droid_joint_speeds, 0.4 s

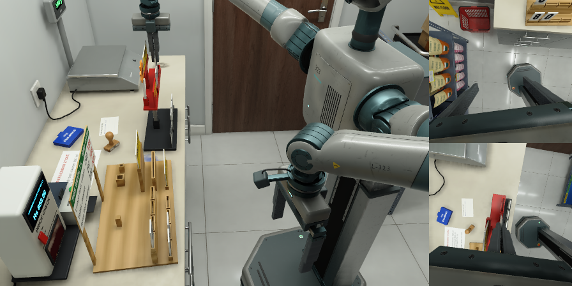R joints 125 68 -115 98 -78 97 -50, 544 -507 312, -1 -4 -100, -98 22 0, 3. L joints -18 122 23 138 112 -70 55, 385 352 285, 0 0 -100, 0 -100 0, 128. Torso joints 820. Base. Camera 674 746 937, -22 -73 -64, -96 27 1

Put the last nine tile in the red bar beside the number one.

[-0.04, 0.01, 0.00, 0.02, -0.03, -0.04, 0.01, 1.00, 0.00, 0.00, 0.00, 0.00, 0.00, 0.00, 0.00, 0.00, 0.000, 0.000, 0.000, 0.000]
